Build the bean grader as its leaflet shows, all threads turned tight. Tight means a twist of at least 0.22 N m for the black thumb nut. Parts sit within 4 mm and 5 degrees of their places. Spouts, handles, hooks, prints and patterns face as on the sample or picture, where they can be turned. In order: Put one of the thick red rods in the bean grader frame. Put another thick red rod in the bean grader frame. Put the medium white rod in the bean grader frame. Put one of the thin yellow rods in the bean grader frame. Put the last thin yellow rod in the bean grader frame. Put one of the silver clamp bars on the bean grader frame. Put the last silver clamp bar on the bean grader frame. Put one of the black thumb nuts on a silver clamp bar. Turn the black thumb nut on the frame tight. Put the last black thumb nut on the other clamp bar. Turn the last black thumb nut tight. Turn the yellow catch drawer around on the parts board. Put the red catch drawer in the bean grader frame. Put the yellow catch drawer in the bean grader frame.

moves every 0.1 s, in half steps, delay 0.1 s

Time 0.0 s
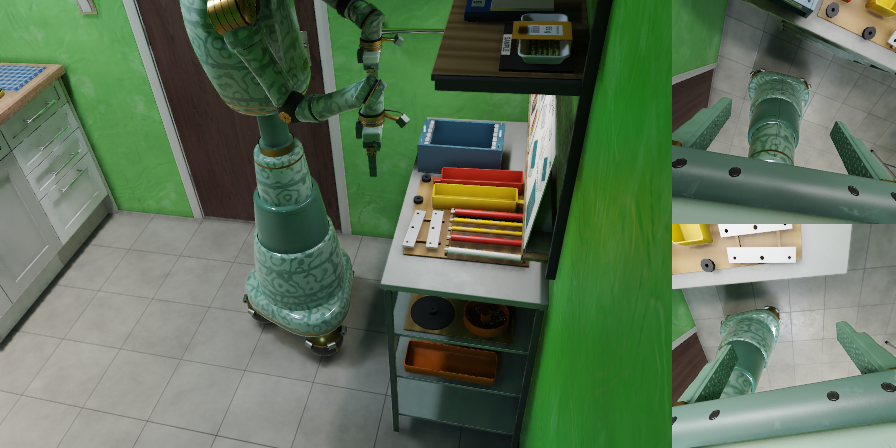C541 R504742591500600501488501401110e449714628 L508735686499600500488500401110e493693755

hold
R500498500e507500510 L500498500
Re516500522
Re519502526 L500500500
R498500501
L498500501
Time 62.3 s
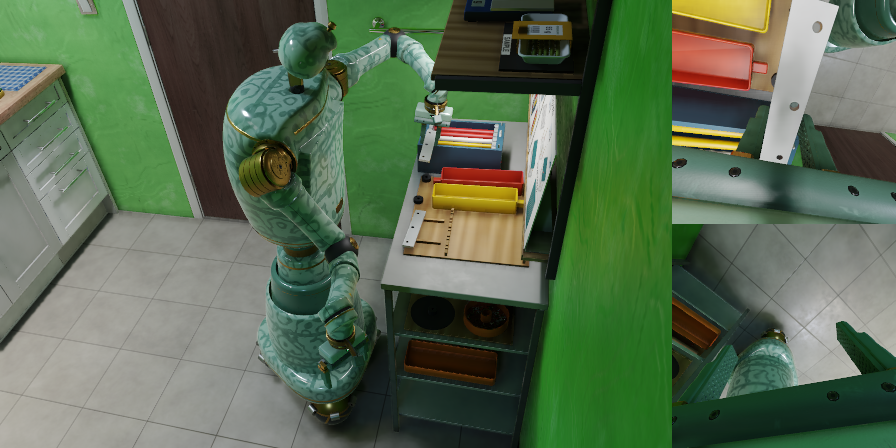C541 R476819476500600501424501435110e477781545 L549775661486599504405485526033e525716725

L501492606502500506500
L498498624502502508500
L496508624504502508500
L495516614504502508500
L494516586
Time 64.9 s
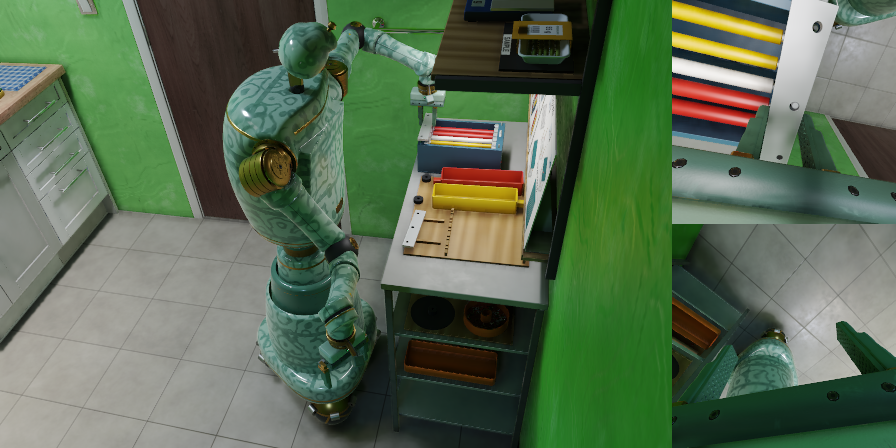C541 R476819476500600501424501435110e477781545 L552783698498600499404499528033e496715740

L500508500
L500508500
L500508500
L498508500
hold
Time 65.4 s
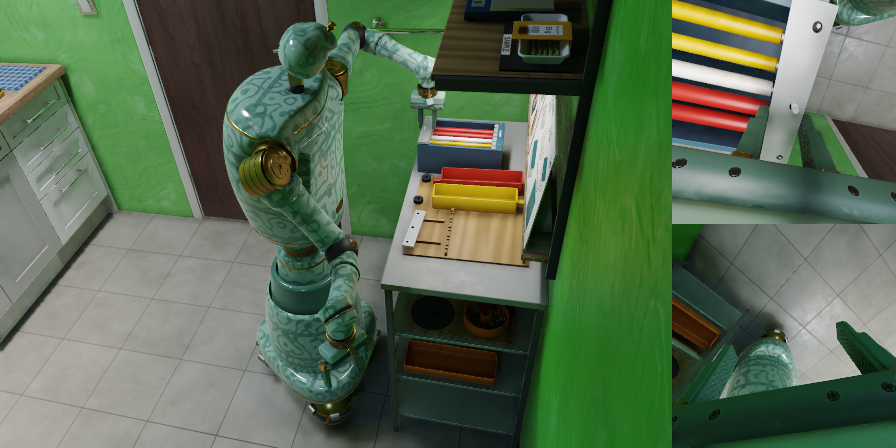C541 R476819476500600501424501435110e477781545 L552786698498600499404498528033e496715740

hold
L500502500500500500511
hold
hold
hold
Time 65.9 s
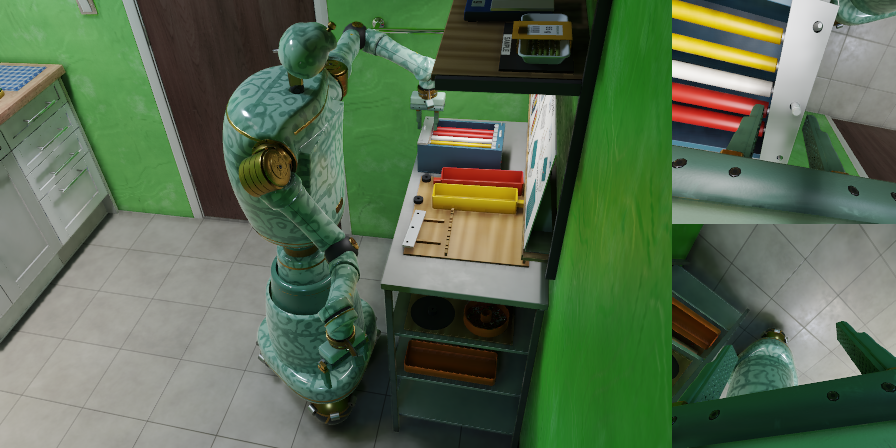C541 R476819476500600501424501435110e477781545 L552787698498600500404498528044e497715740

L498496498
L498480500e496506504
L500462500
L500454500
L500456500
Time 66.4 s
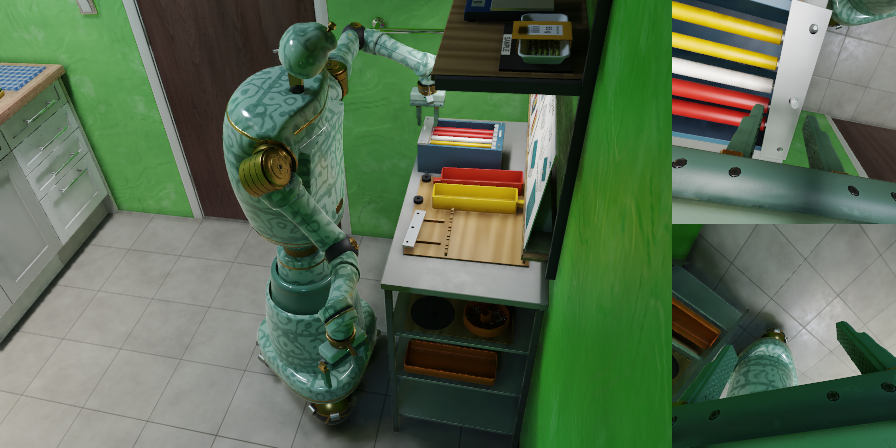C541 R476819476500600501424501435110e477781545 L552780698499600500404499528044e495715740

L500464494500506500500
L501472482500516500500
L506488452500538500500
L512502422500558500500
L512510406500570500500
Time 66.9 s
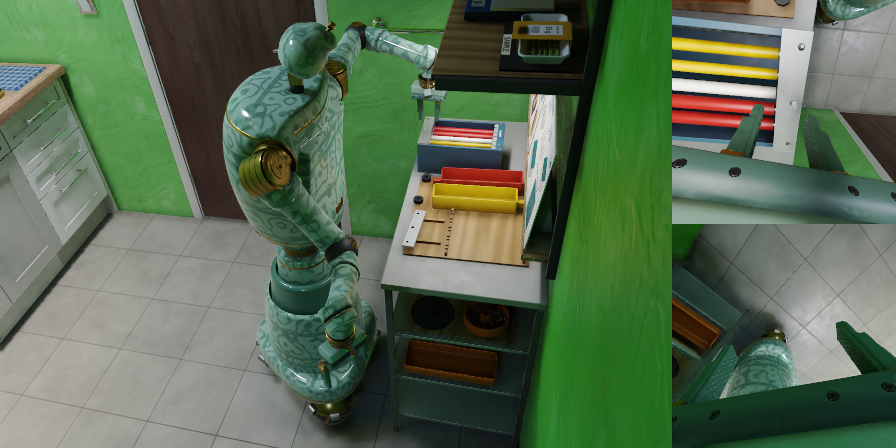C541 R476819476500600501424501435110e477781545 L554776686498600500417499556044e502715738

L513512400498576500500
L511512400498576500500
L511512400498578498500e582500452
L508512404500576498500
L502510404500576498500
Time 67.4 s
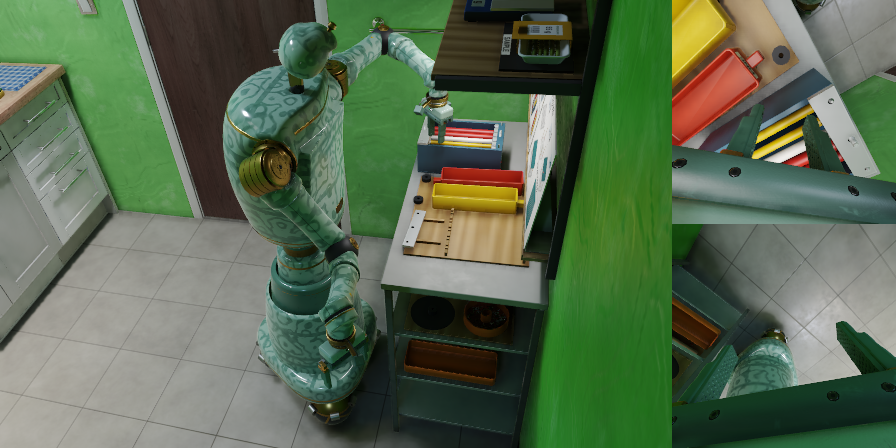C541 R476819476500600501424500435110e477781545 L556779661499600500472499596044e523715727

L490514405498576500500
L480514409498574500500
L468518410498574500500
L460518410498576500500
L458520412498576500500
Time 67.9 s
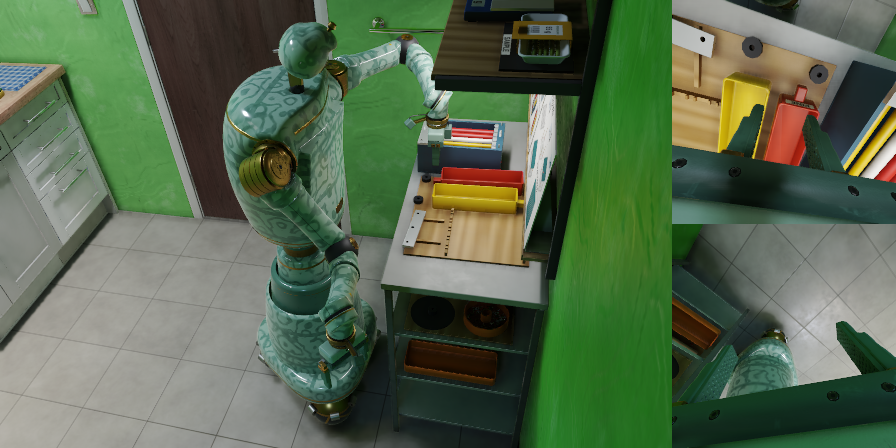C541 R476819476500600501424500435110e477781545 L551783640498600500533500594044e539719710

L458520414498576498500
L458520414498574498500
L456518412500576500500
L458518410500576500500
L460518412500576500500
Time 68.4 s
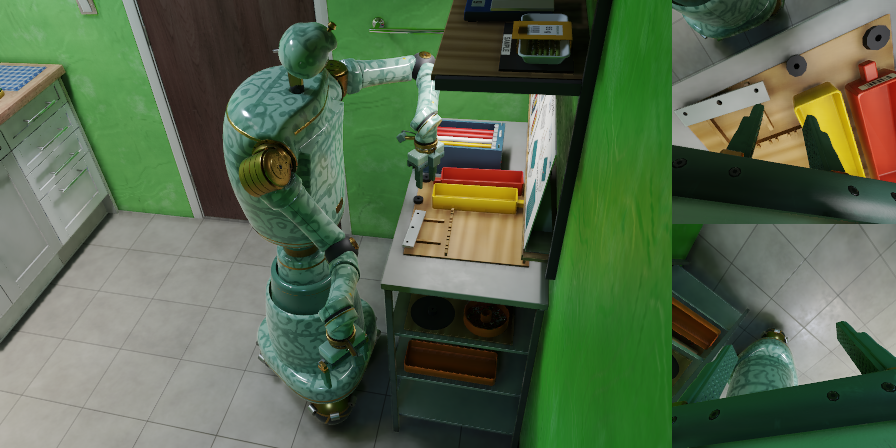C541 R476819476500600501424500435110e477781545 L539789614499600501589501546044e550726688

L460516410498576500500
L460516410498576500500
L462516408498576500500
L464516412498572500500
L471512429498560500500
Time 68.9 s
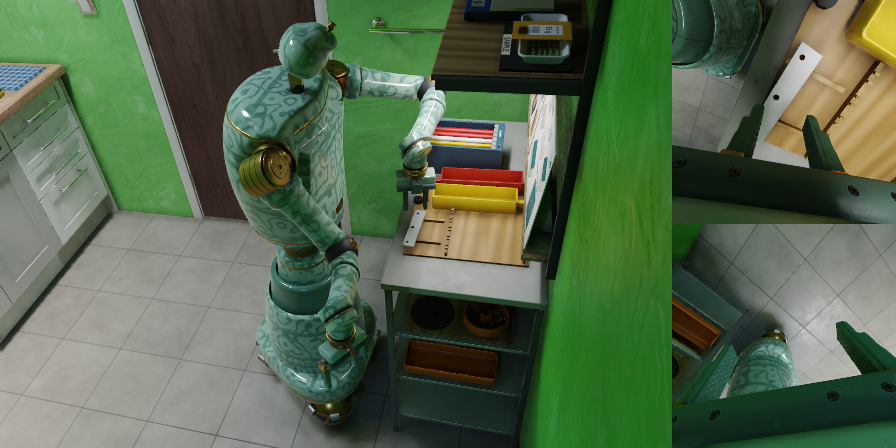C541 R476819476500600501424500435110e477781545 L529793591499600500598501481044e552734662

L478508449500544500500
L489504473500522500500
hold
L500500500498500500500
L500498502
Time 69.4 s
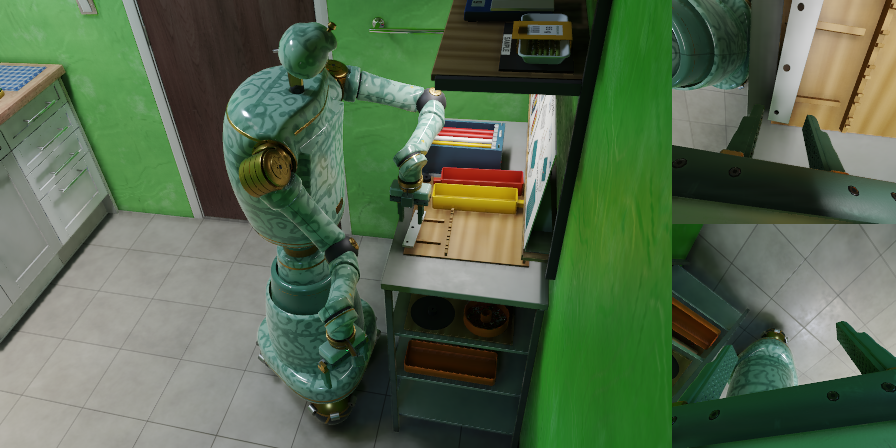C541 R476819476500600501424501435110e477781545 L527794586499600500594501466044e550736655

L500500502
L504510508
L505524514
L507544522500500498500
L507556524
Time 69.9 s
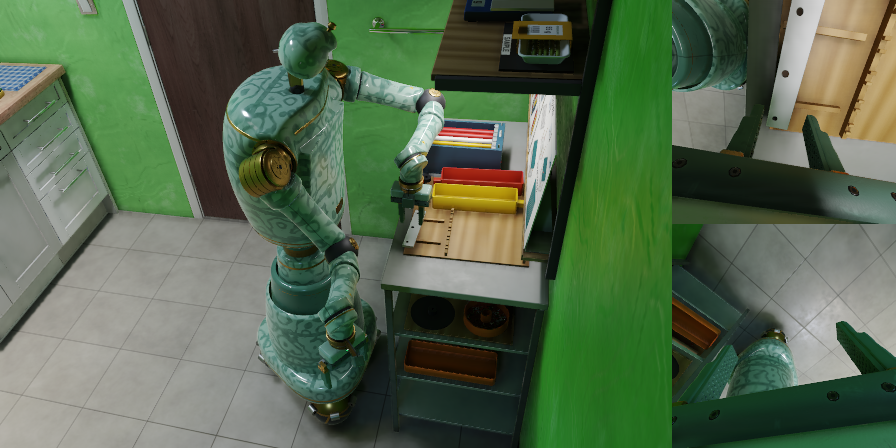C541 R476819476500600501424501435110e477781545 L528801590499600500594501466044e550739658

L505556520
L504548510
L500538502
L498530502
L500516502
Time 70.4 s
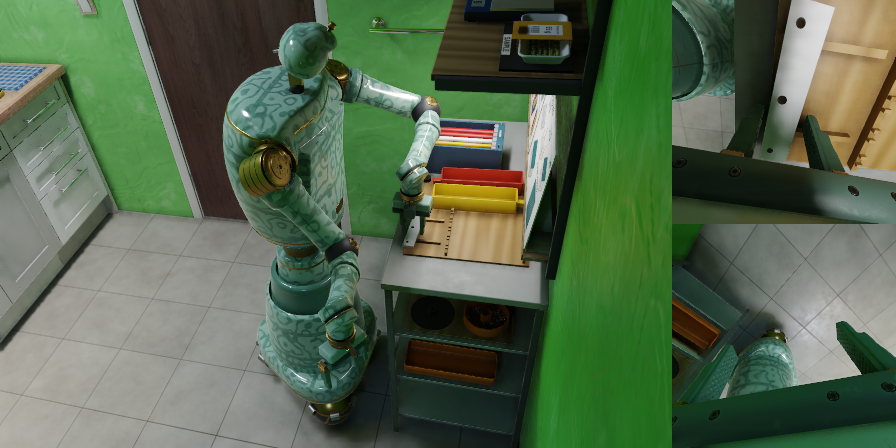C541 R476819476500600501424501435110e477781545 L529812592500600500594500466044e547747661

hold
hold
L498498500500500500484
hold
hold
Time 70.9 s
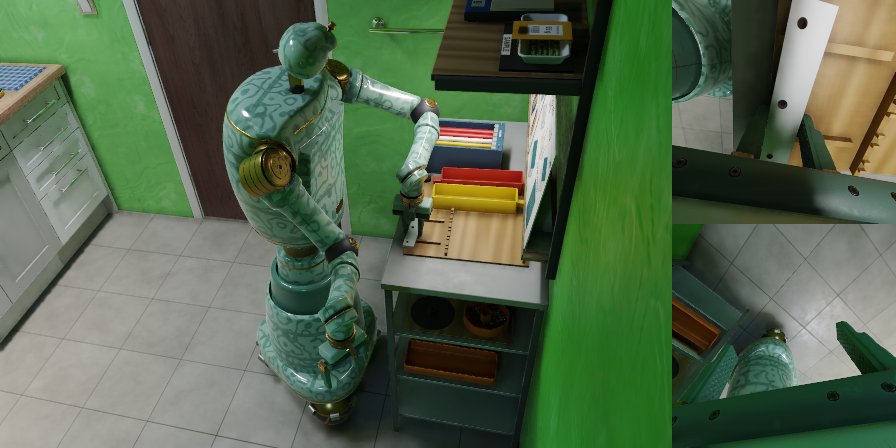C541 R476819476500600501424501435110e477781545 L529812592500600500594500466033e547748661

hold
L500500500500500500492
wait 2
L500480500
L500458502500498500500
L511434513500486500500
L525422527500470500500
L546434548500452500500
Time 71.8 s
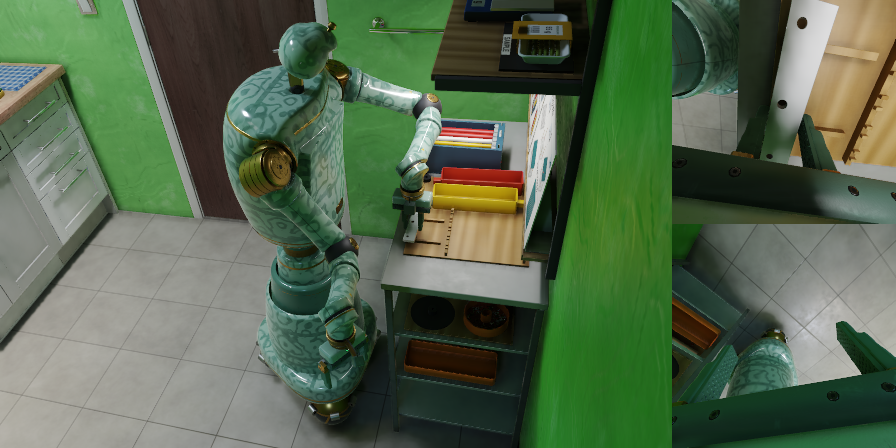C541 R476819476500600501424501435110e477781545 L531800594500600500597500476033e550739664

L559454565500436500500
L567464573500426500500
L569464575500424500500
L569466573502426500500
L569466571502426500500
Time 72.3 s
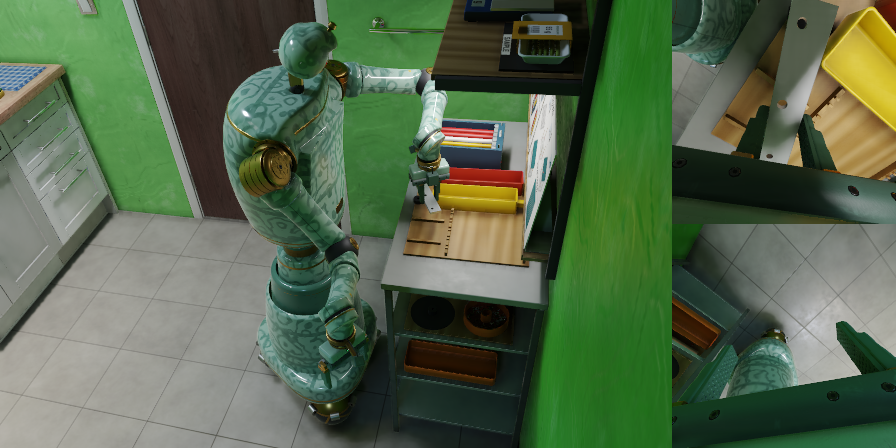C541 R476819476500600501424501435110e477781545 L548790612500600500592500538033e550728684

L567466571500426500500
L567464573500426500500
L569464573500426500500
L567464571500426500500
L567464571500426500500
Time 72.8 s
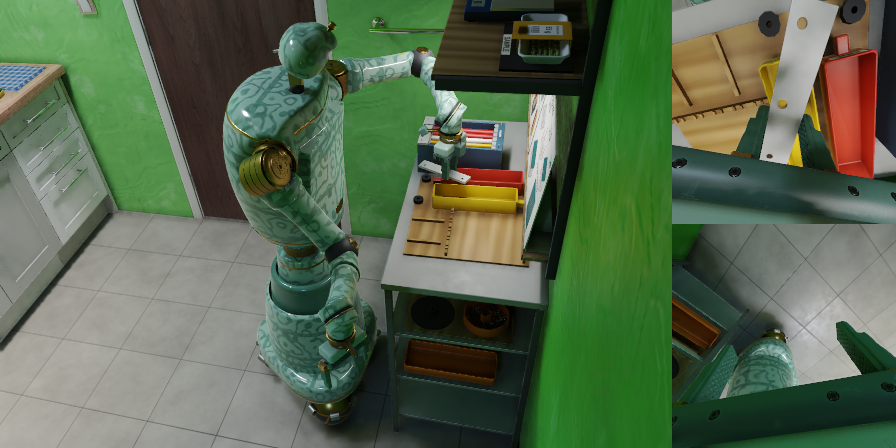C541 R476819476500600501424501435110e477781545 L566781631499600499548501588033e545720700

L567464571502426500500
L567464571502426500500
L567464573500426498500
L567468573500426498500
L567474573500426500500
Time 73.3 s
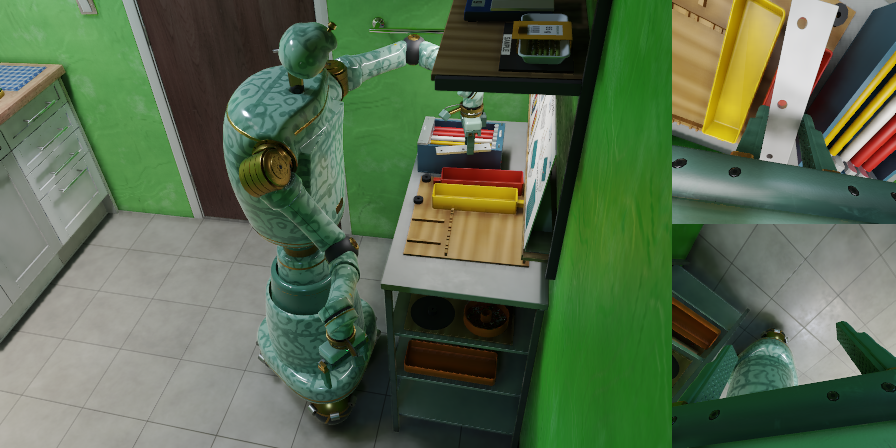C541 R476819476500600501424501435110e477781545 L582773647500600500490500599033e541714708

L567486571500426500500
L567496571500426500500
L567510573502426500500
L569520573502426500500
L567526569500430498500e511502482
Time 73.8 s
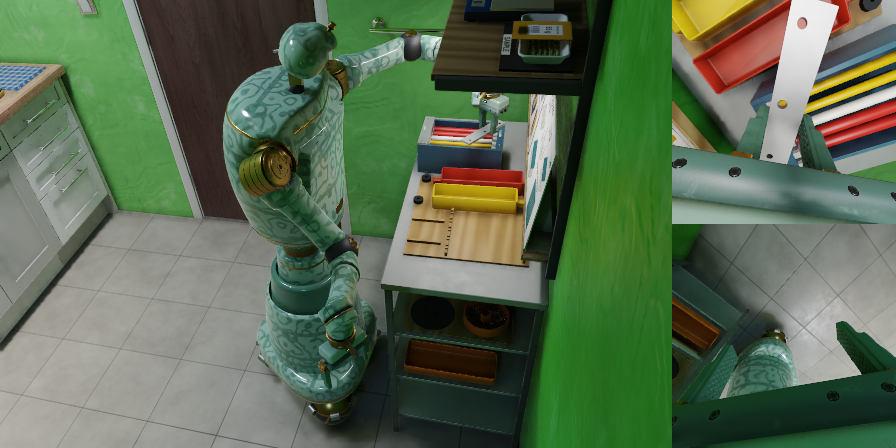C541 R476819476500600501424501435110e477781545 L601773668499600500425499566033e541714707

L563524567500432498500
L552518554500444498500
L536516538502460498500
L519508519502480498500
L506502506
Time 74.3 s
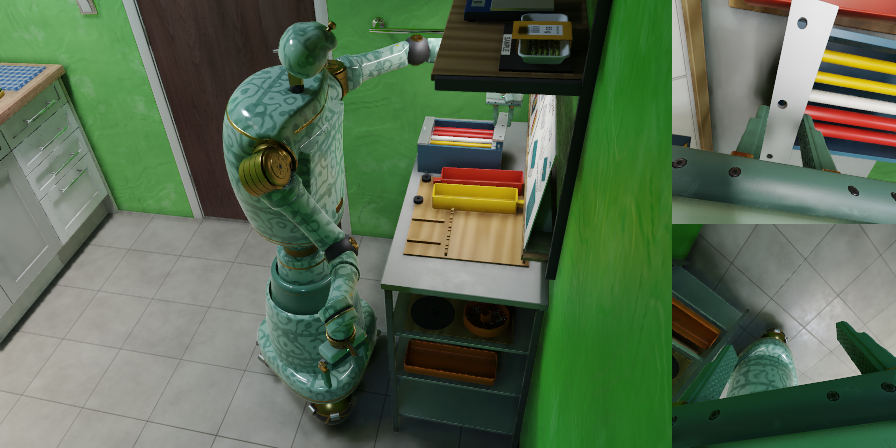C541 R476819476500600501424501435110e477781545 L613778681500600500404500528033e544715702

hold
hold
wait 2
L498498498
hold
L500498498
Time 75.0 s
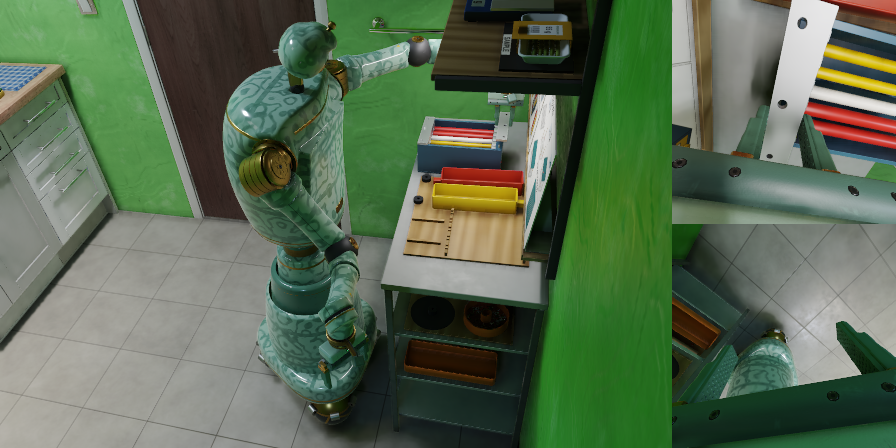C541 R476819476500600501424501435110e477781545 L613778681500600500404500528033e544715702

hold
hold
hold
L496500500
L492502502
L490504504
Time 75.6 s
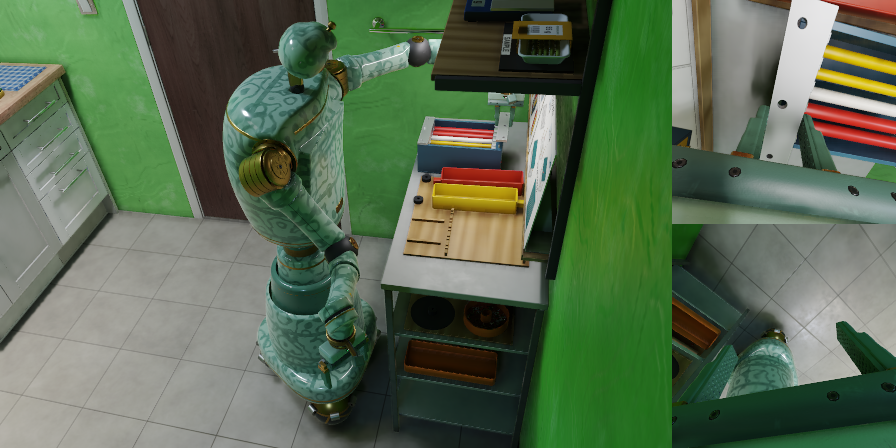C541 R476819476500600501424501435110e477781545 L613779681500600501404500528033e544715702

L490504506498498502500
L490504504
L490504504
L492504502
L494506502
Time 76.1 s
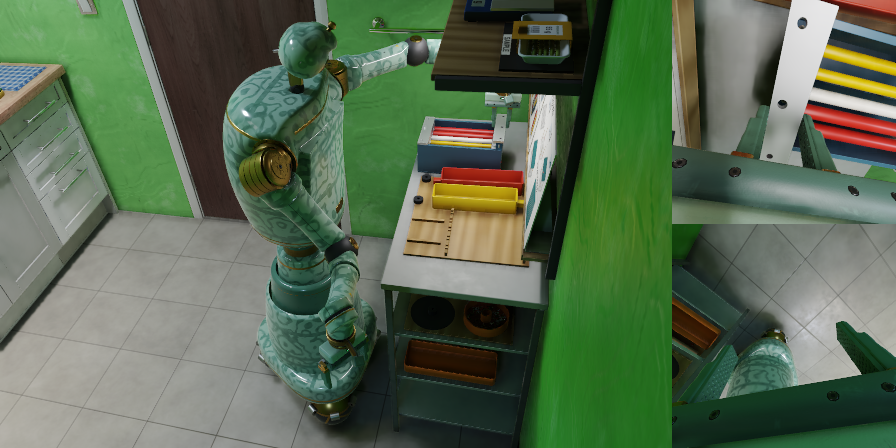C541 R476819476500600501424501435110e477781545 L610781681499600500404499527033e543716704

L498508502
L498510500
L498510500
L498510500
L500510500
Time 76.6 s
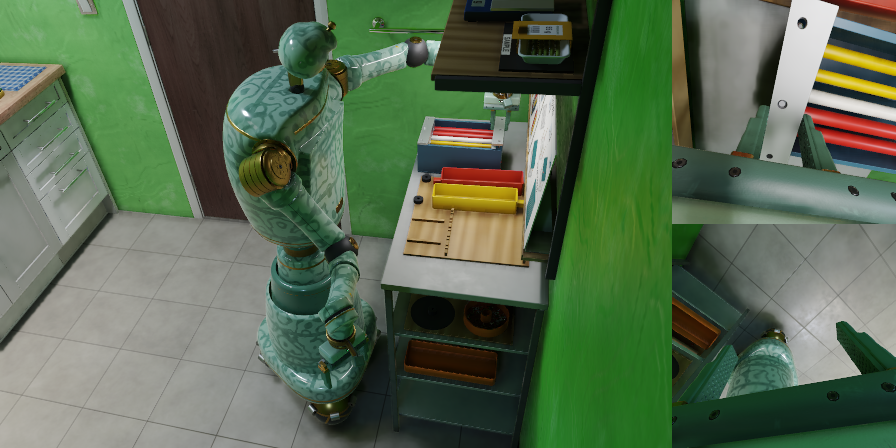C541 R476819476500600501424501435110e477781545 L610784682499600500404499527033e543717705

L500510500
L500508500
L498508500
L498510500
L498510500
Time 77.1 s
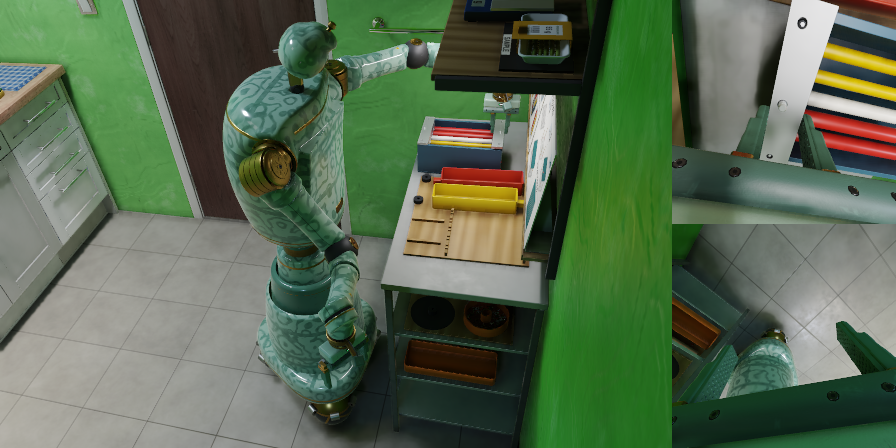C541 R476819476500600501424501435110e477781545 L610786682499600500404499527033e543719704

L500508500
hold
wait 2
L500500500
hold
hold
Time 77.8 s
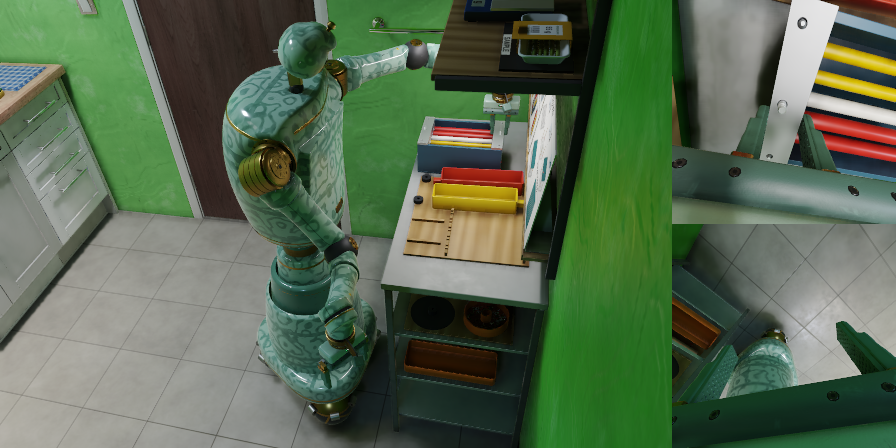C541 R476819476500600501424501435110e477781545 L610787682499600500404499527033e543719704

hold
L500498500
hold
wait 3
L498498500500500500511
hold
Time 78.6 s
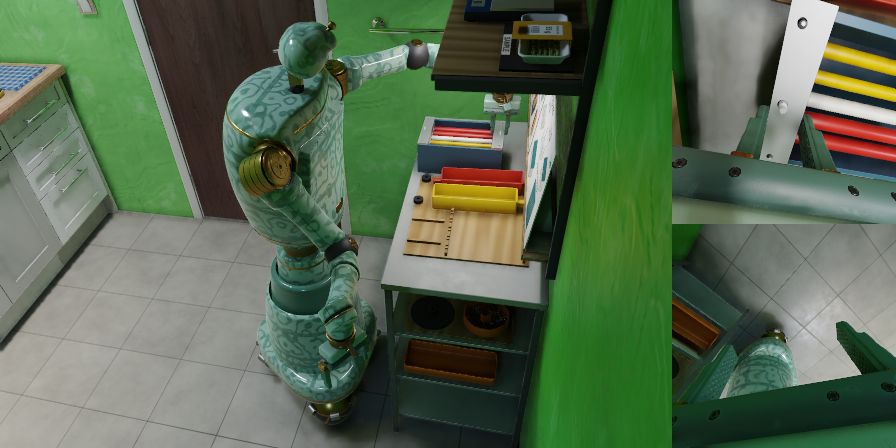C541 R476819476500600501424501435110e477781545 L610787682499600500404499527044e543719704

hold
hold
L500492500
L500476500
L498464500
L498458500
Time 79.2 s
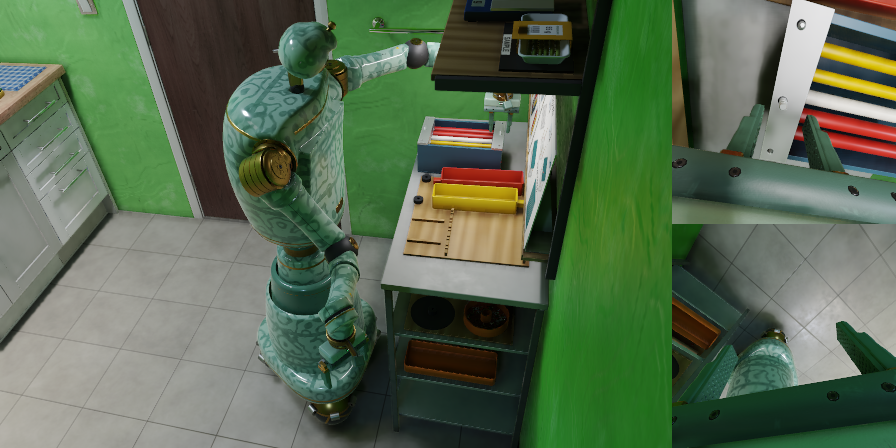C541 R476819476500600501424501435110e477781545 L610782682499600500404499527044e543717704

L496460500
L494464498500498500500
L477468485500488500500
L449472468500472500500
L422484452500458500500
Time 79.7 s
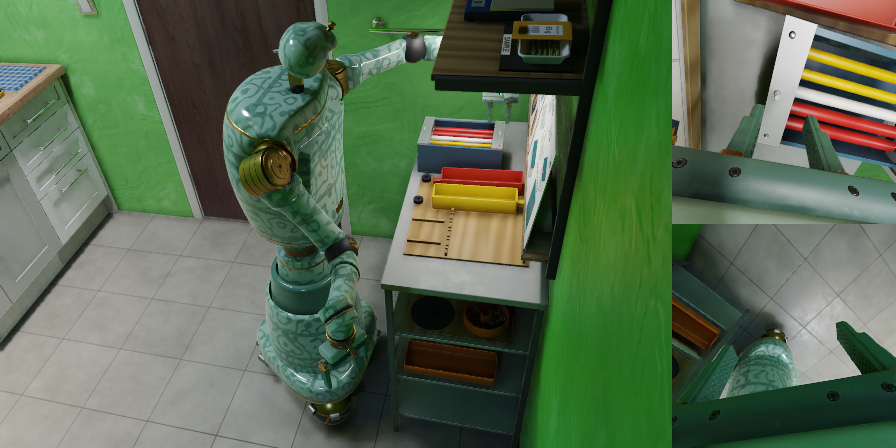C541 R476819476500600501424501435110e477781545 L606774678500600500402500518044e540713709

L401500439500446500500
L391516431500440502500
L389530429498440502500
L391538431498440502500e489498512
L389542431500438502500
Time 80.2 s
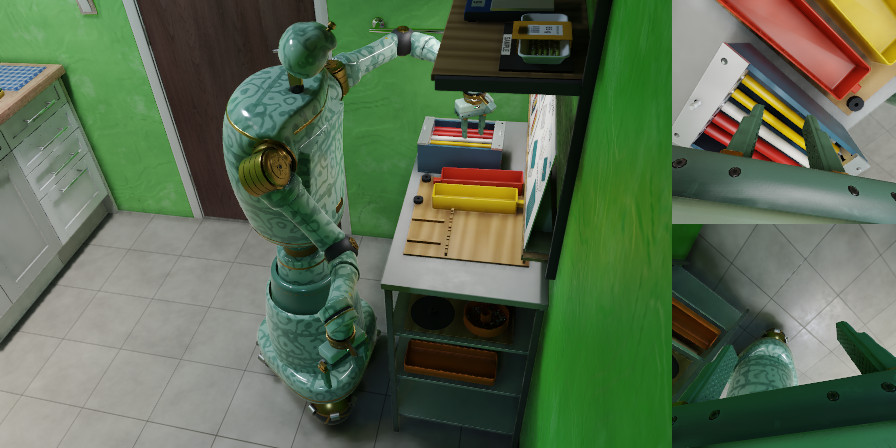C541 R476819476500600501424501435110e477781545 L576779660500600500407500463044e534712717

L391544431500440502500
L391548429498440500500
L393548431498440500503
L393550433498440502500
L399550435498442502500
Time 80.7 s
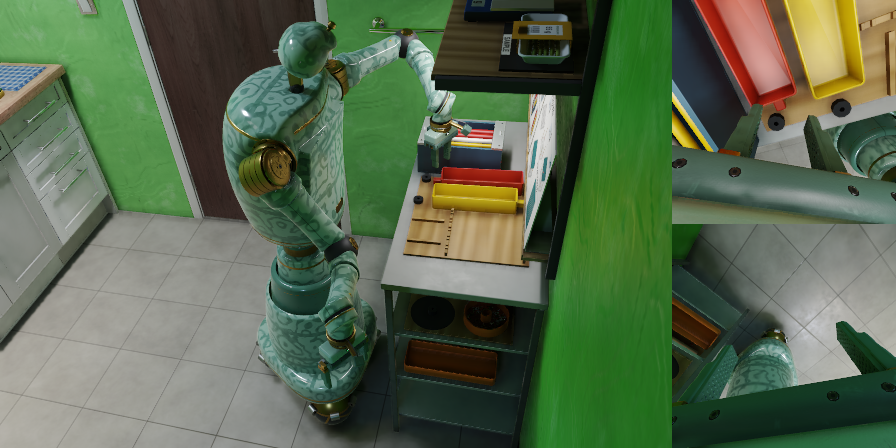C541 R476819476500600501424501435110e477781545 L552790644501600500435501424047e538714712

L405548438498446502500
L420538448498456500500
L444526463498468500500
L465516478498480500500
L484506491
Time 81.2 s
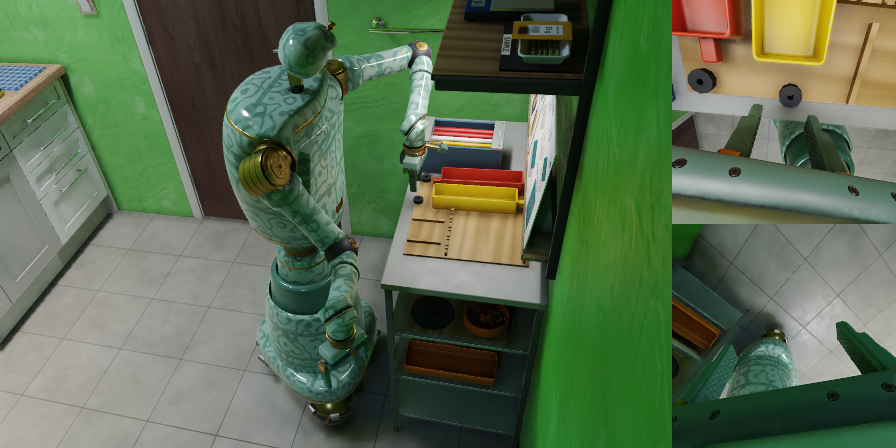C541 R476819476500600501424501435110e477781545 L534799632501600500465500406047e545719700

L494500498500498502500
hold
L500498500500500500500
hold
hold
L508516496
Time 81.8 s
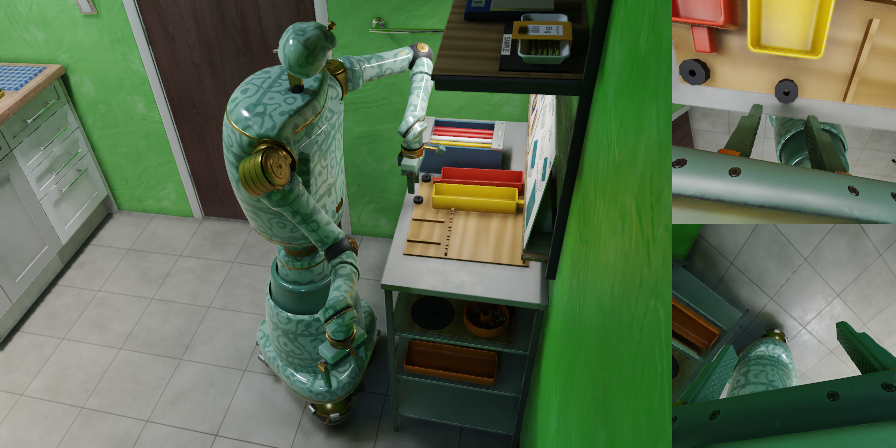C541 R476819476500600501424501435110e477781545 L533799632500600500466500406047e546719699

L516534493
L518550493
L514556495e505528482
L506552496
L502538498
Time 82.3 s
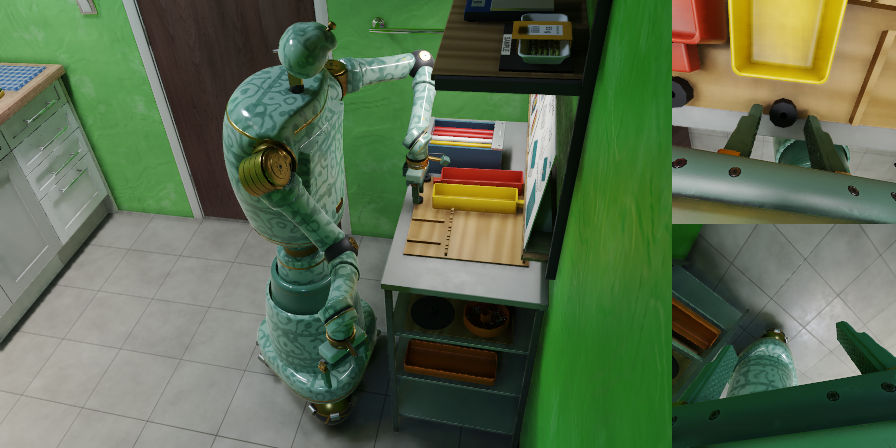C541 R476819476500600501424501435110e477781545 L537812631500600500466500406047e547725696

L498520500
hold
hold
L500498500500500500478
hold
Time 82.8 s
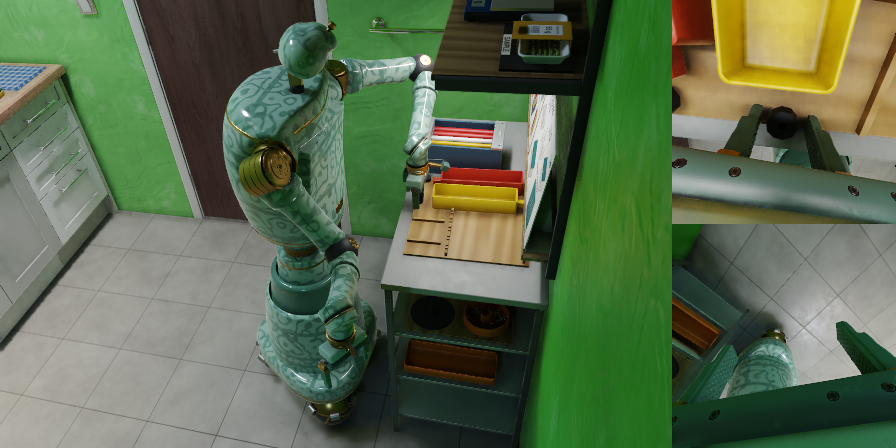C541 R476819476500600501424501435110e477781545 L537814631500600500466500406035e547727695

hold
L500500500500500500494
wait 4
L498480500
L500454502
L506422504500496500500
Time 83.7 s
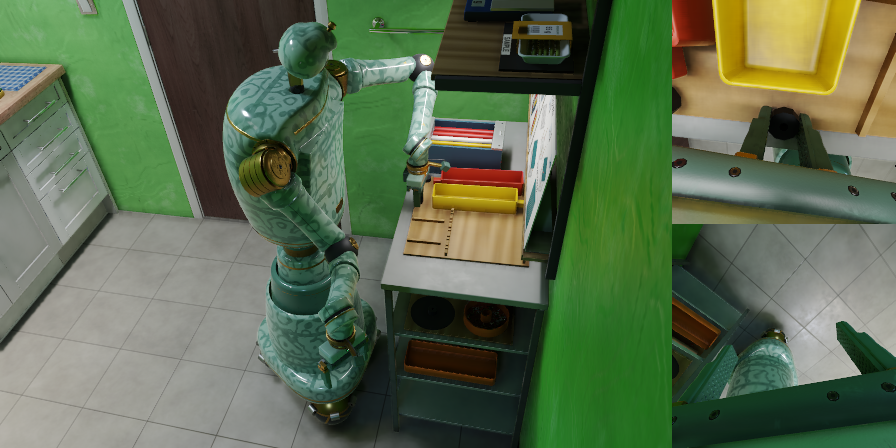C541 R476819476500600501424501435110e477781545 L537809631500600500465500406029e547725696

L518402511500488500500
L555408527500468500500
L590428542500448500500
L612442553500436500500
L616448555500432500500
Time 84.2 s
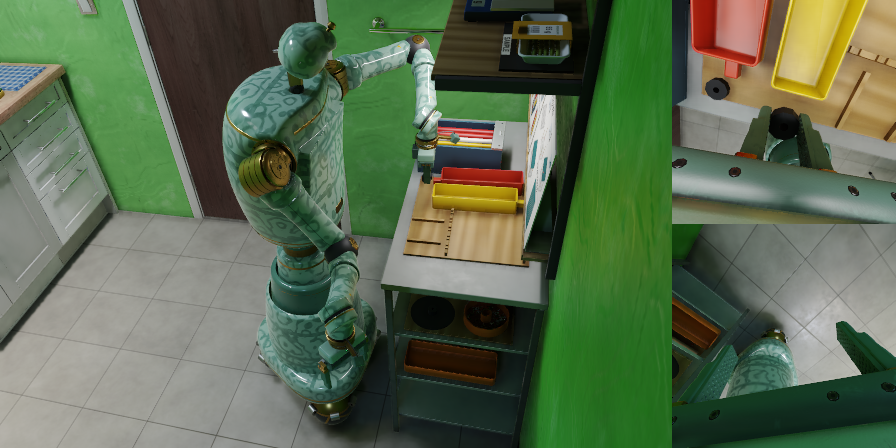C541 R476819476500600501424501435110e477781545 L550790637500600500492500400029e542712706

L615450561500432500500
L611454565500432500500
L611458573500432500500
L609464579500432498500
L606470585500432498500
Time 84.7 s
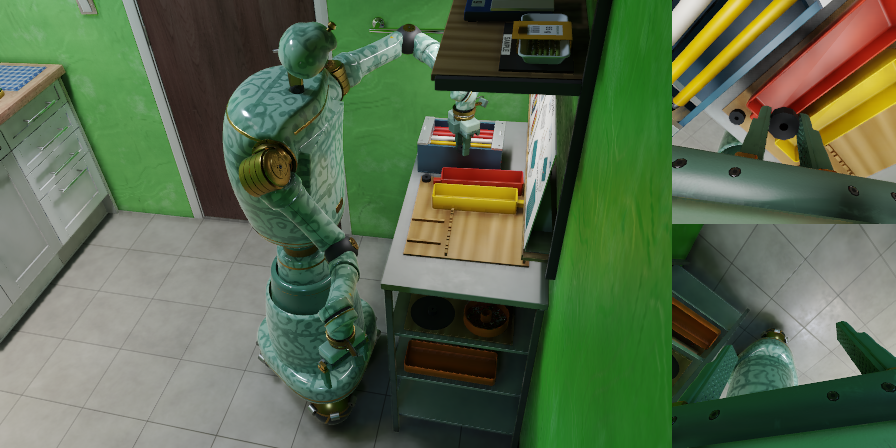C541 R476819476500600501424501435110e477781545 L583778656499600499556500417029e538708711

L604476585500432498500
L601492579500434500500
L593508568502440500500
L574516551502454498500
L551516532502470496500e519504469
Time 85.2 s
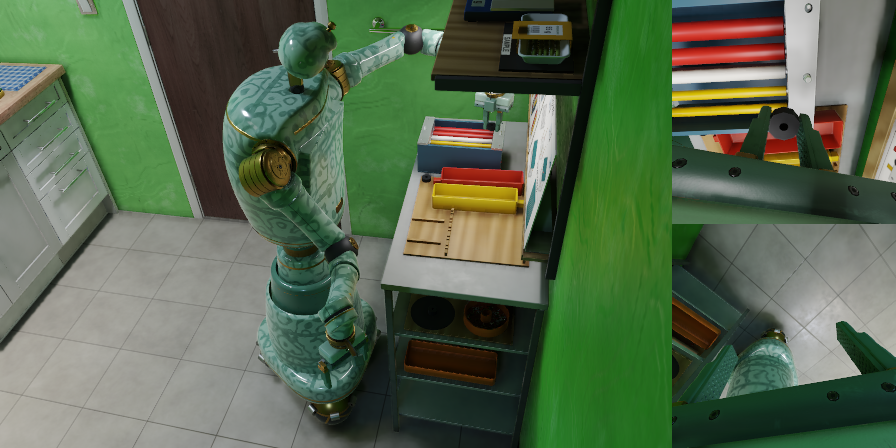C541 R476819476500600501424500435110e477781545 L607777675499600499591501458029e543709705

L525510515502484498500
L508504504
hold
hold
hold
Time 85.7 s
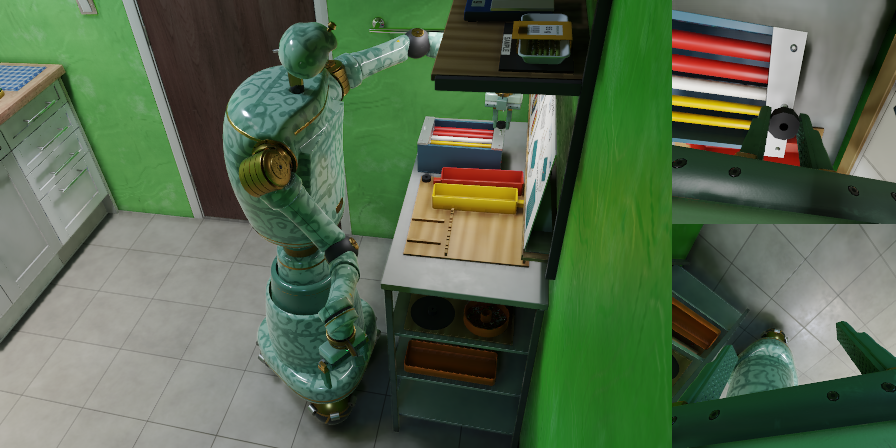C541 R476819476500600501424501435110e477781545 L610778677500600500594500465029e544709702

L500504500
L500508500
L502510500
L500510500500500502500
L500510500
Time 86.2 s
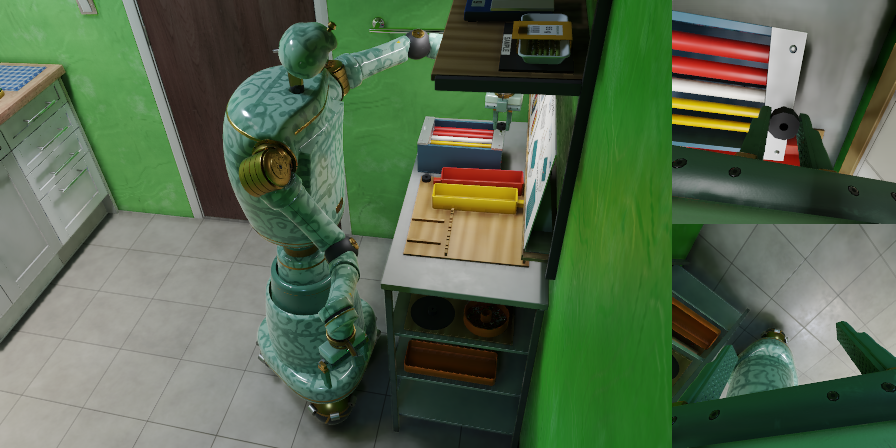C541 R476819476500600501424501435110e477781545 L611780677499600500594501465029e545710701

L500510500
L500510500
L498512500
L500514500
L500510500
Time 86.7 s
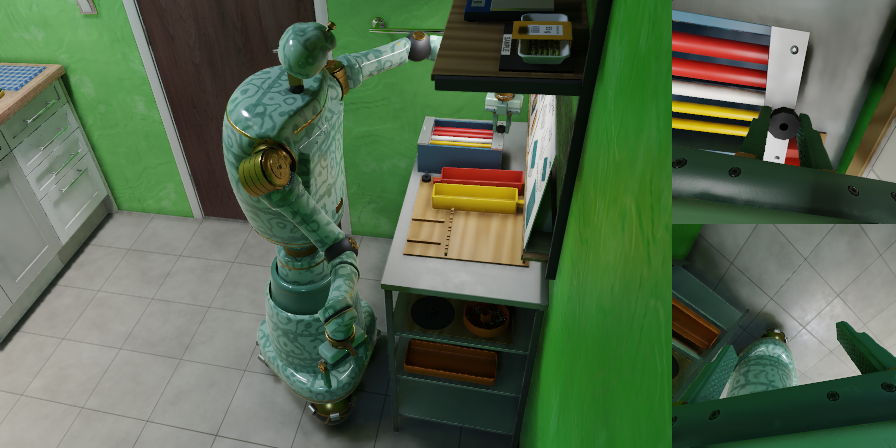C541 R476819476500600501424501435110e477781545 L611783677498600500593502465029e545711700

hold
L500498500500500500500
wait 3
L500498498
hold
L500498498500522498500
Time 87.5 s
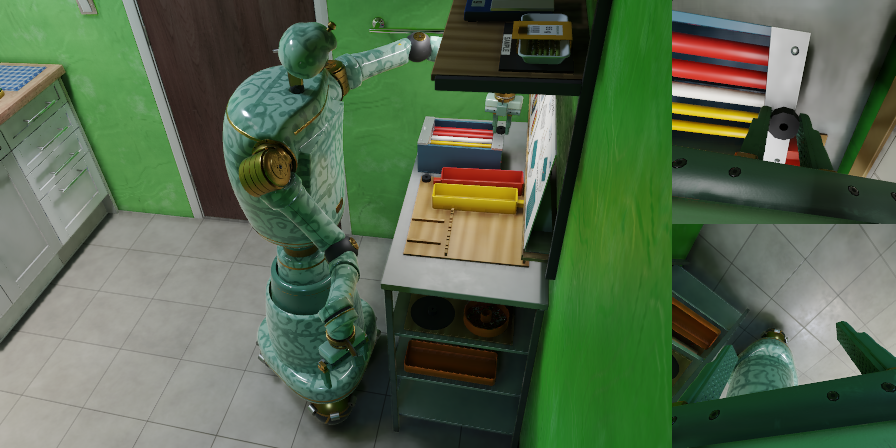C541 R476819476500600501424501435110e477781545 L611784677498600501593502464029e545711700

L500500498500568498500
L500502498500608500500
L500502498498624500500
L500502498498626500500
L500502498498626500500e500510502
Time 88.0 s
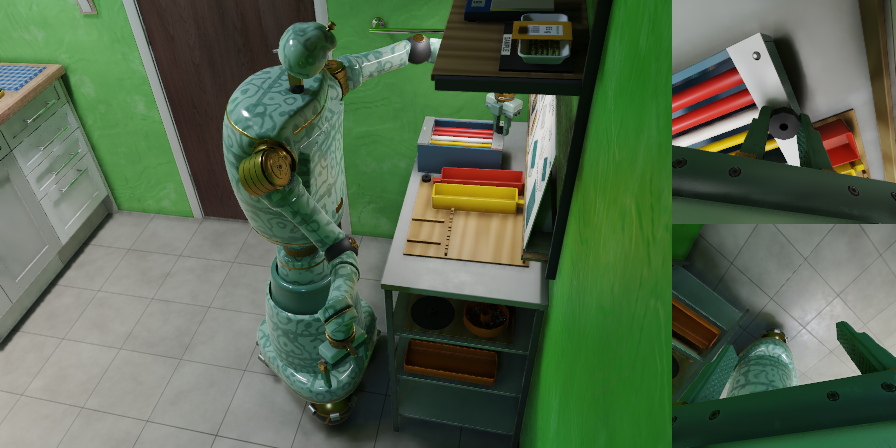C541 R476819476500600501424501435110e477781545 L611784677499600501544501410029e545715701

L500502498498628500500
L500502500498628500500
L500502500498624500500
L500502500500626502500
L500502500500628502500e500510498
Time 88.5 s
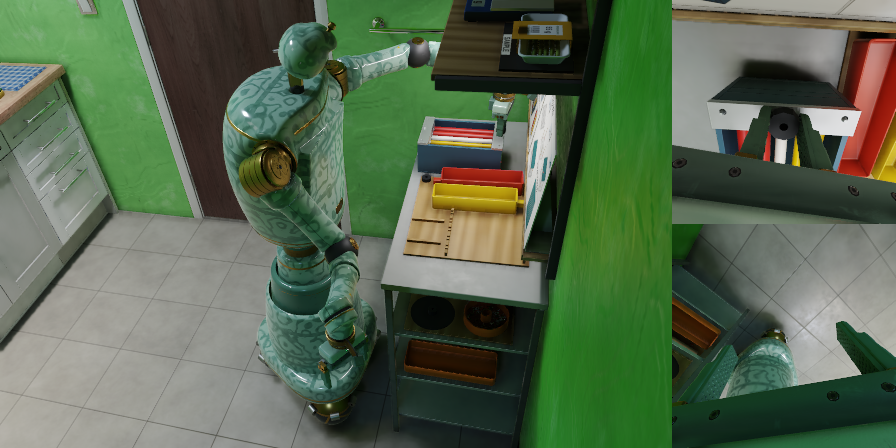C541 R476819476500600501424501435110e477781545 L611784677500600501430500429029e544718702

L500502500500626502500
L500502500500624502500
L500502500500628502500
L500502502500626502500
L500502502500624502500e500506498
